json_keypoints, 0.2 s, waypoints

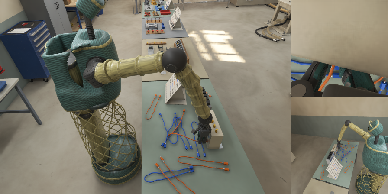R 727 -453 61, 6 -1 -100, -9 -100 0, 15. Base. Camera 307 -1196 1141, 4 76 -65, 99 -10 -5
{"arm": {"points": [720.3, -451.8, 181.2, 728.7, -435.5, 61.3, 725.5, -469.9, 61.4]}, "base": [0.0, 0.0, 0.000]}

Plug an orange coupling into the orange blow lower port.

{"arm": {"points": [727.2, -452.4, 181.7, 735.8, -443.3, 61.9, 733.9, -463.6, 62.0]}, "base": [0.1, 0.0, 0.000]}
